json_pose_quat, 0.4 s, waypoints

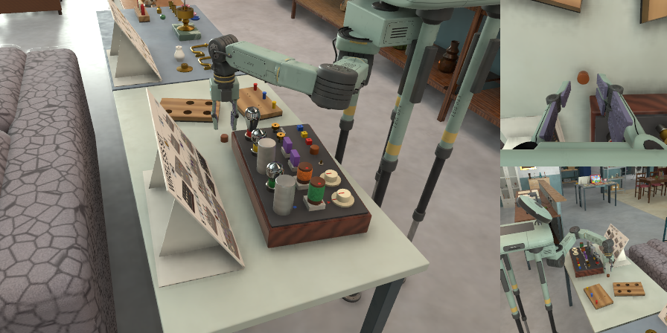R 637 -52 67, 0 0 -100, -99 15 0, 44. Base. Camera 960 1015 727, -29 -75 -60, -94 34 3
{"arm": {"position": [0.637, -0.052, 0.067], "rotation": [0.001, 0.653, -0.757, -0.001], "gripper": 0.044}, "base": [0.000, 0.000, 0.000]}

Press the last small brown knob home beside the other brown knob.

{"arm": {"position": [0.637, -0.051, 0.062], "rotation": [0.000, 0.653, -0.757, 0.002]}}
